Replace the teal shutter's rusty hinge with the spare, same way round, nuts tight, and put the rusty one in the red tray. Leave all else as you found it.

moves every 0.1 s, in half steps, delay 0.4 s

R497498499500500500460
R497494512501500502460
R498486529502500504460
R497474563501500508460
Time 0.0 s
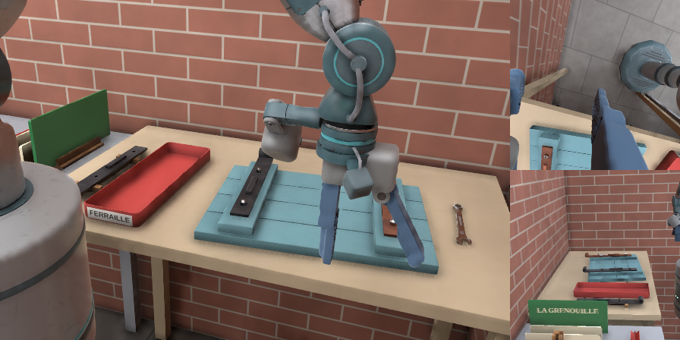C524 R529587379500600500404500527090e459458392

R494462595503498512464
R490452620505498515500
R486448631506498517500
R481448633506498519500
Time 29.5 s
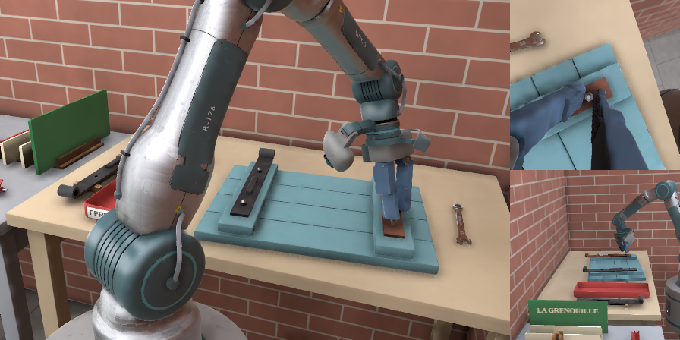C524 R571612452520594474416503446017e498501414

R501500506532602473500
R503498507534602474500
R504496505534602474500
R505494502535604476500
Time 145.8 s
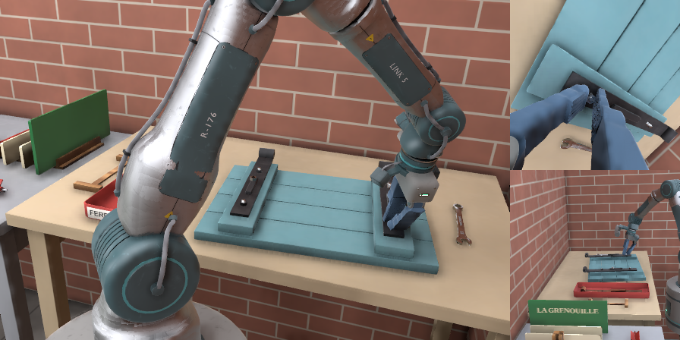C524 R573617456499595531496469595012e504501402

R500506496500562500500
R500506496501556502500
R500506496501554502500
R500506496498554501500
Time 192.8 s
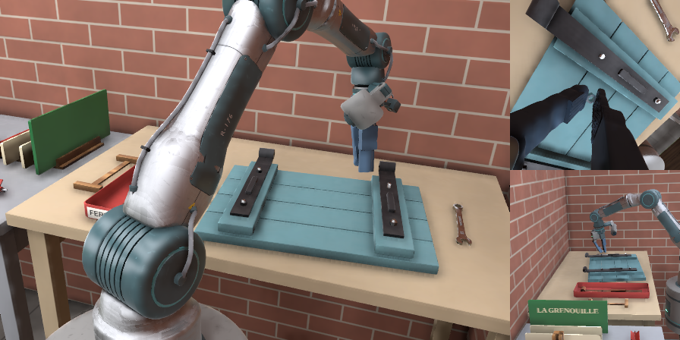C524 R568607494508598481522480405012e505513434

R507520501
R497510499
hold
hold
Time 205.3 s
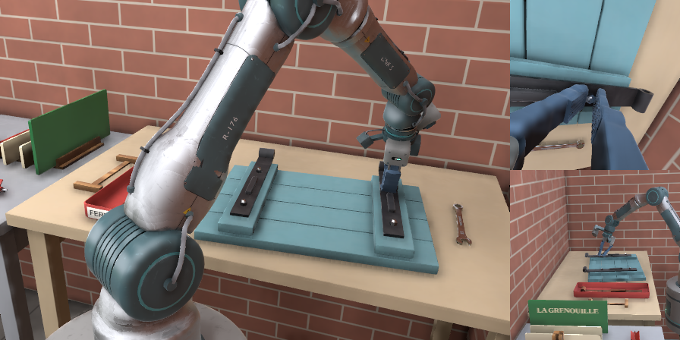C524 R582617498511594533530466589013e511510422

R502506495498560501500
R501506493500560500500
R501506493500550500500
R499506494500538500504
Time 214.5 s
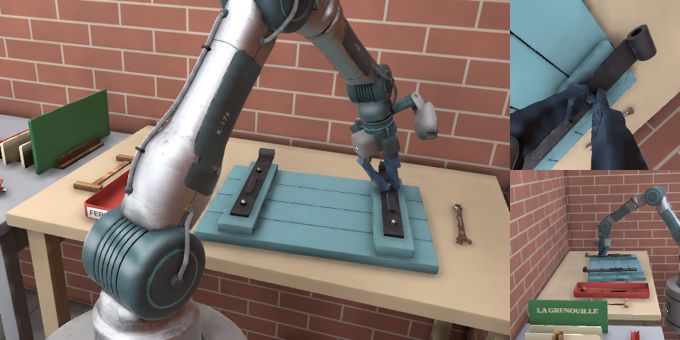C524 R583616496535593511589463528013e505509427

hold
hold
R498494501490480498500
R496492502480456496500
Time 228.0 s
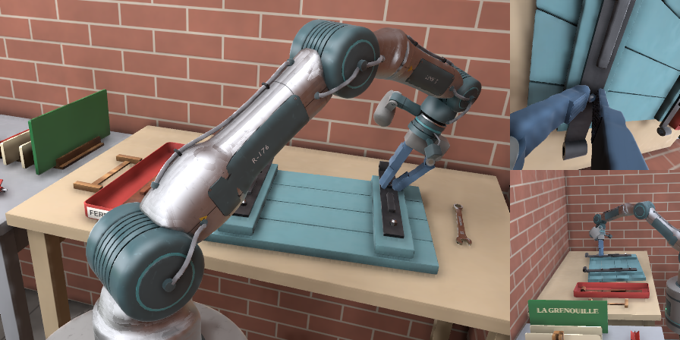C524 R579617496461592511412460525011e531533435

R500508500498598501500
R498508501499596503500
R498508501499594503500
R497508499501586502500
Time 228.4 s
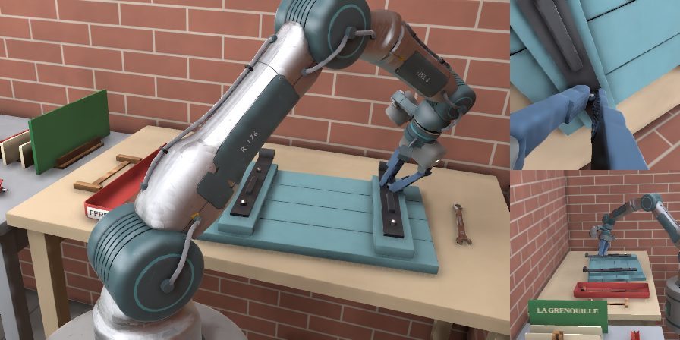C524 R580617498479592534449460576010e524520426

R497508499500576500500
R497510499498566501500
R497510499499560503500
R497510499501556502500
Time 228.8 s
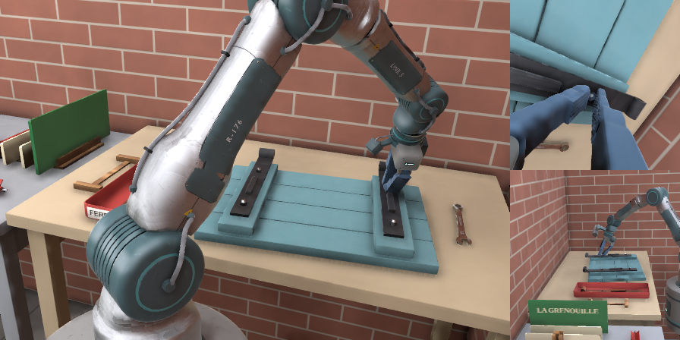C524 R582617498504592540509460591010e514511421

R497508499500554500500
R496508500500552500500
R497508499502552499500
R497508499503552501500
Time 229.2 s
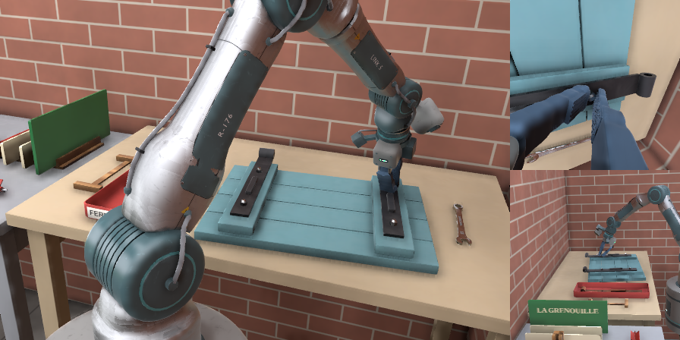C524 R583617497522592533550460577010e508508421

R497508499501554502500
R497508499500560500500
R497508499500562500500
R497508499502554499500
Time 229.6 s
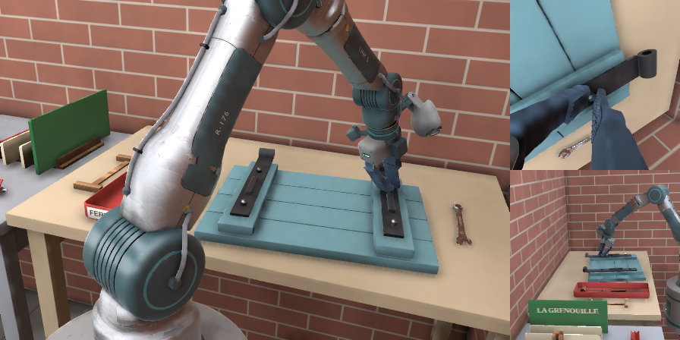C524 R583616496533592523574460553010e505507423

R497508499502542499506
R500504500502524499500
R501498502
R500492500
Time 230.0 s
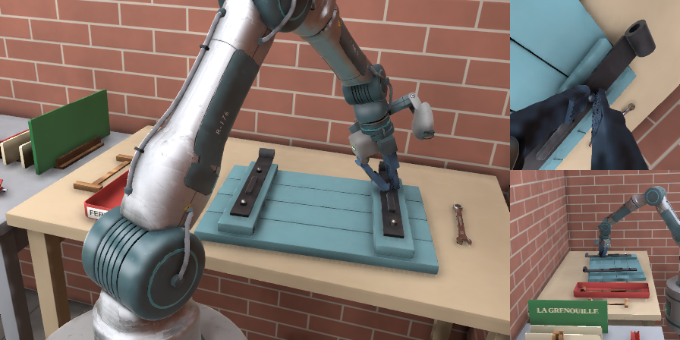C524 R583617496539592507590460519010e504509428

R500488500
R499488498502502499500
hold
hold
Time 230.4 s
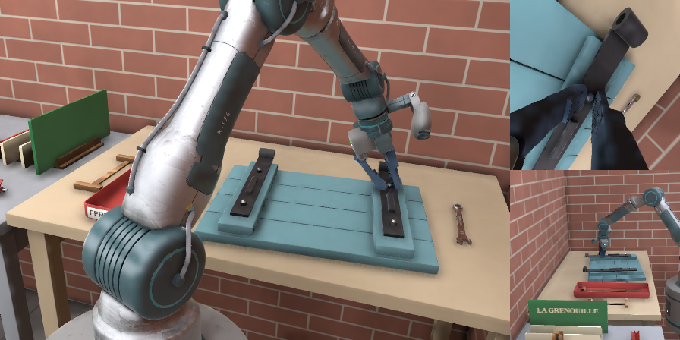C524 R583616496540592502592460506015e504510430

hold
R496496502493484503500
R496494502486468508500
R496494502480448513500
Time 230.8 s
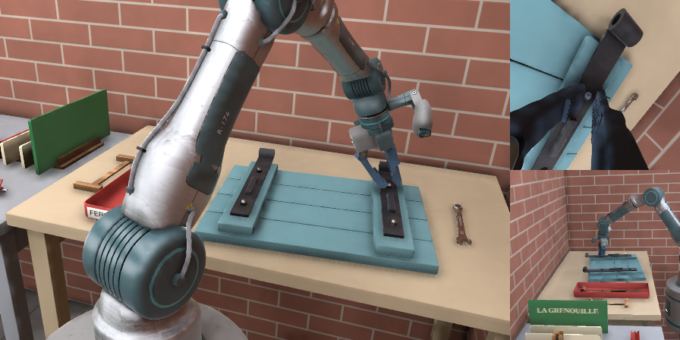C524 R584615496540592502592460505016e504510429

R495494504476430520500
R494492505475420522500
R494488505477416521500
R491490504481412522500
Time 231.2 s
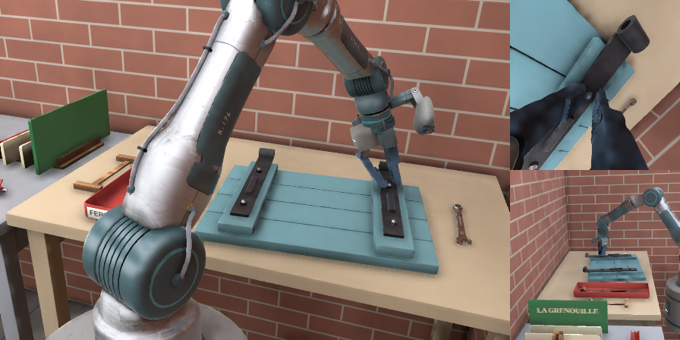C524 R583614496536593502591464522016e504511430

R490494502484410523500
R490500502488406523500
R490500502491404524500
R490498498496402526500
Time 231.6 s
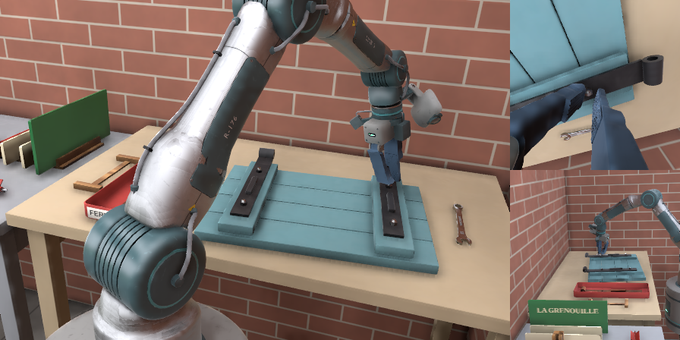C524 R583613497521598501566486574016e509513431

R490496498501402526500
R489496496505400526500
R489496496510400526500
R489498494514400527500
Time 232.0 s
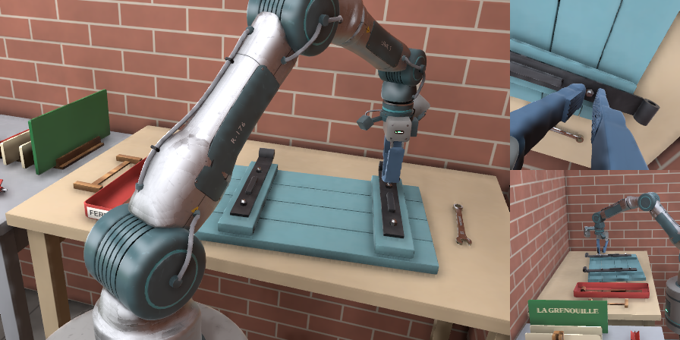C524 R581613498503600500504500600016e514518433

R490502493519400529500
R492504493526398528500
R494506492527402527500
R494504492526420523500
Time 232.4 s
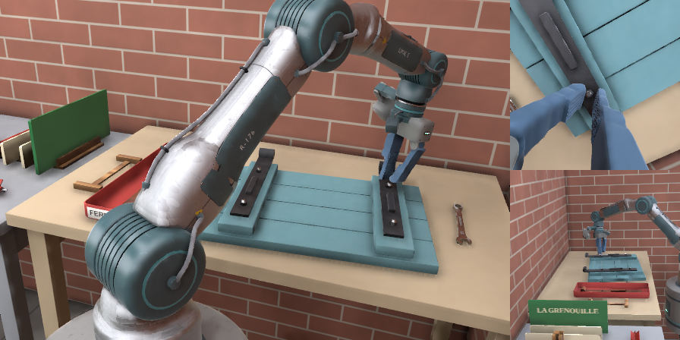C524 R579613497484599499437491577016e521524435

R498502495522442519500
R498502496512470517500
R499506498503490516500
R499510498
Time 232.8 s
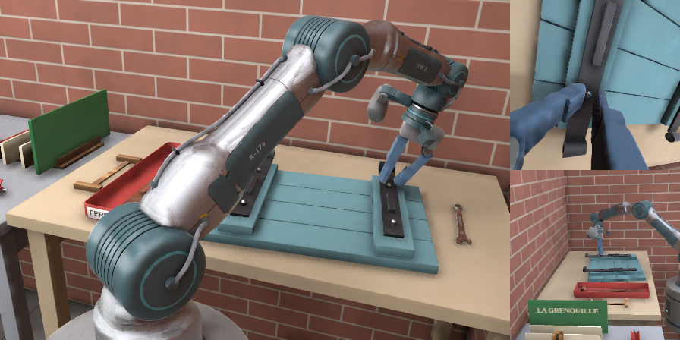C524 R578614496466594498407467514016e528532437

R497512497499500503493
R492514497
R493520499
R493520499
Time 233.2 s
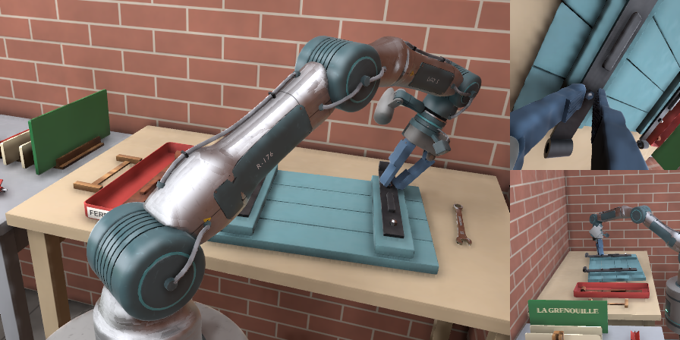C524 R579616496455589497411455493016e534539439

R493518499499500503500
hold
hold
hold
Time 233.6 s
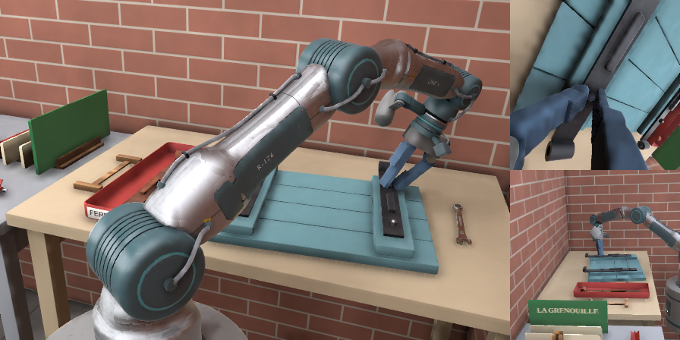C524 R579616496456590497411456493012e534540439

hold
R493518499498512501500
R494518501498524501500
R494518501497534503500
R494516501497540503500
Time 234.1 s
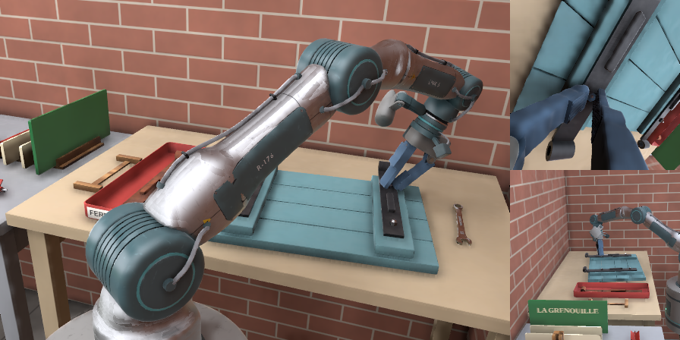C524 R579616496455589498411455494012e534541439

R494516501496546502500
R494516501498550501500
R494516501499552503500
R494516501498550501506
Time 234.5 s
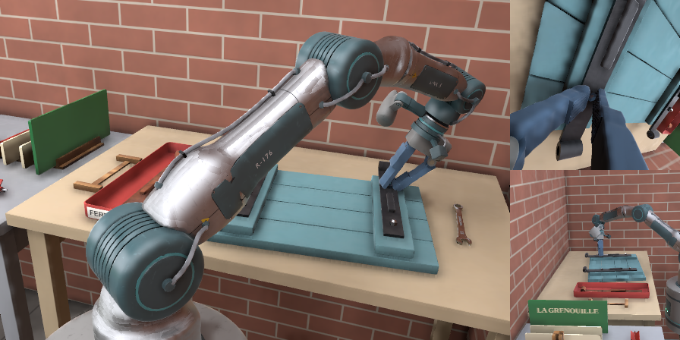C524 R579617496455589506411455510010e534538436

R494508496494534496500
R492498493492516493514
R490488493
R494486496497504499500
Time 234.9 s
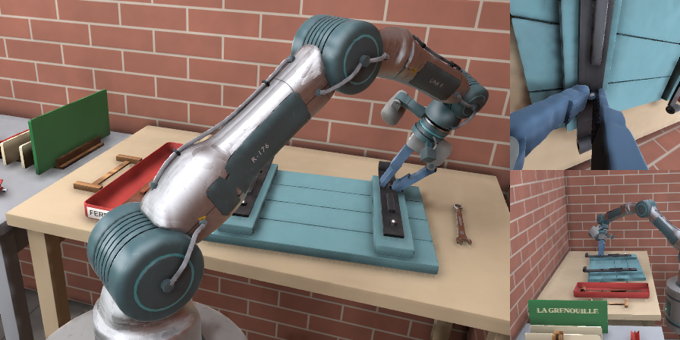C524 R579616498461589521420455540012e531531431

R497488497
hold
hold
hold
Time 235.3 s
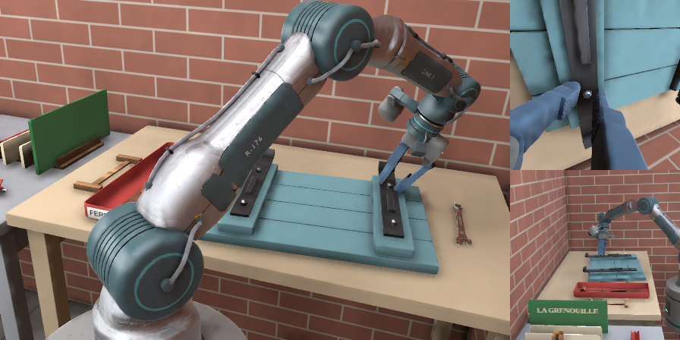C524 R579615497467592522423460549025e527525429

hold
hold
hold
R496496500
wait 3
R497482499500500500519
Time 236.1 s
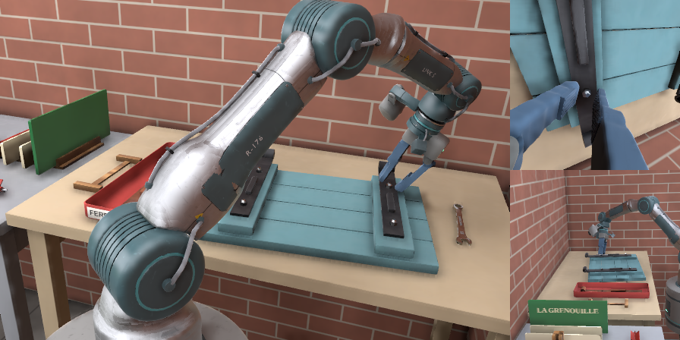C524 R578614497467592522423460550026e527525429

R496464495499498498500
R489434485499494494500
R481414473498490490500
R470408457494486483500
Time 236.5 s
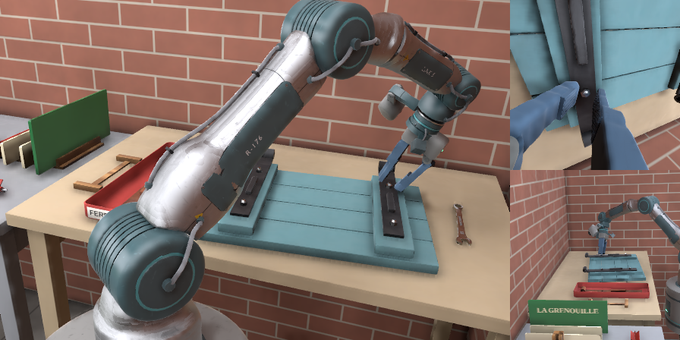C524 R578613497467592522423460550026e527525429

R461414443492480477500
R455418433490476474500
R455422428488474473500
R456428432487474475500
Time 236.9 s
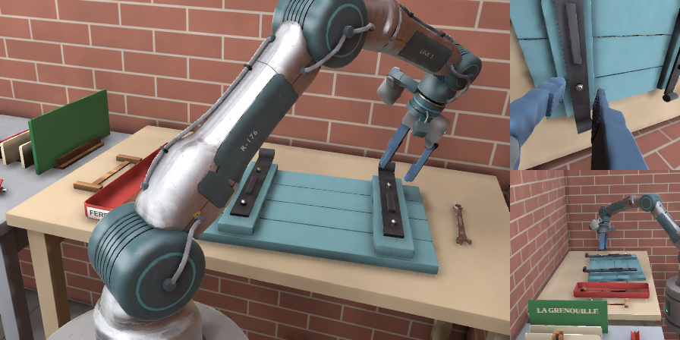C524 R577602495469593520420463547045e522519426

R460436439488476479500
R466448449488480483500
R473458459490484487500
R481472473491490491500
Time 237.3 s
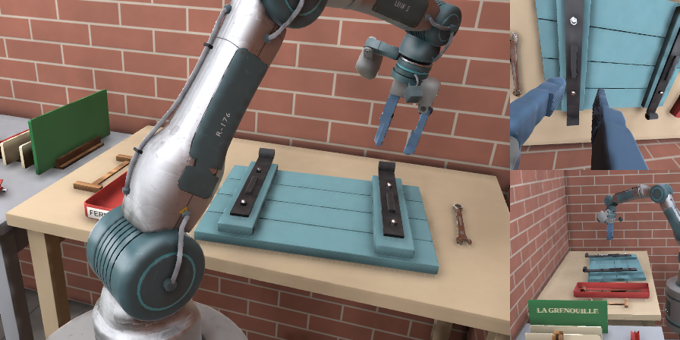C524 R568584482485598511408482535045e505504416

R488482483496494495500
R494492492
hold
R497496497
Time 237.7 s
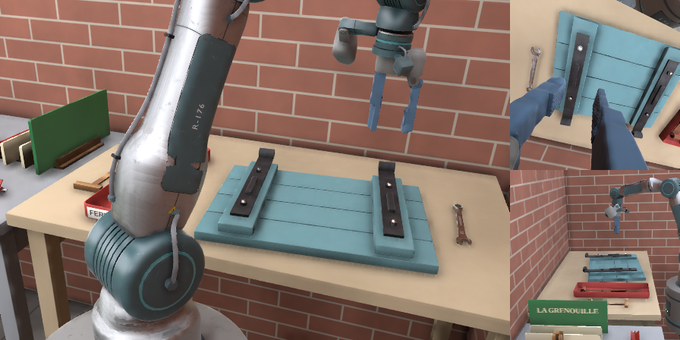C524 R562573471498600502402497522045e492498407

R495496498499500498500
hold
R497498499
hold
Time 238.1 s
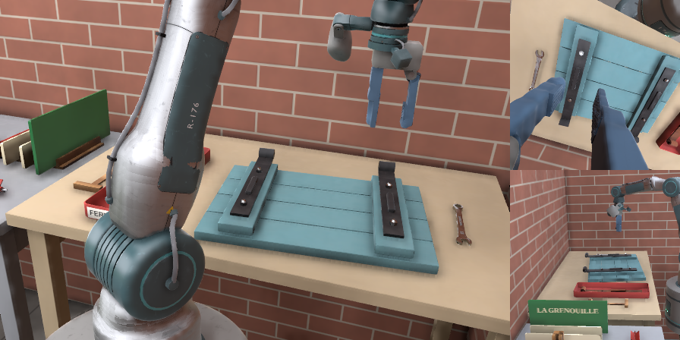C524 R561571469500600501402500519045e490497405

hold
hold
hold
hold
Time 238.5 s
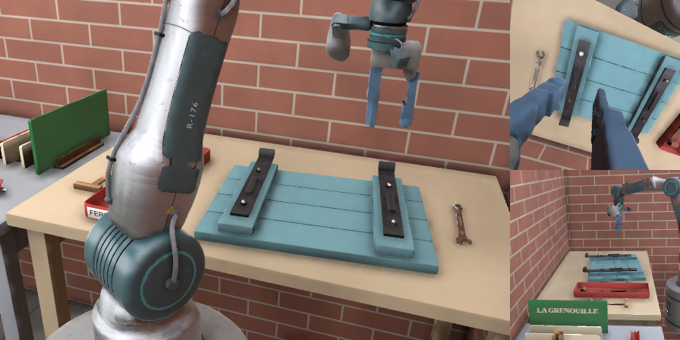C524 R560571469500600500402500519045e489497405

hold
hold
hold
hold
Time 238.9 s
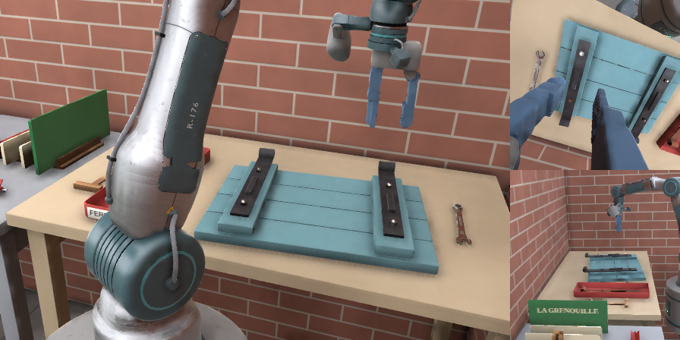C524 R561571469500600500402500519045e489497405

hold
hold
hold
hold
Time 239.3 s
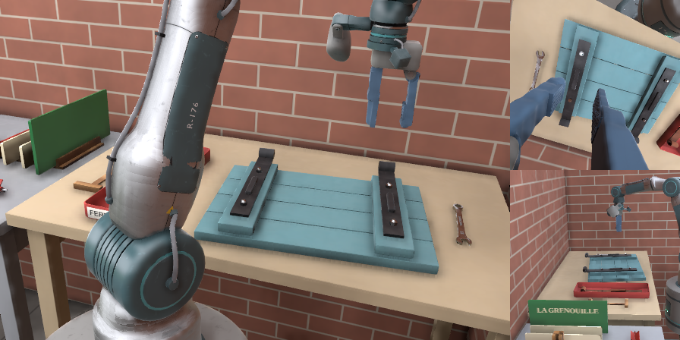C524 R561571469500600500402500519045e489497405

done
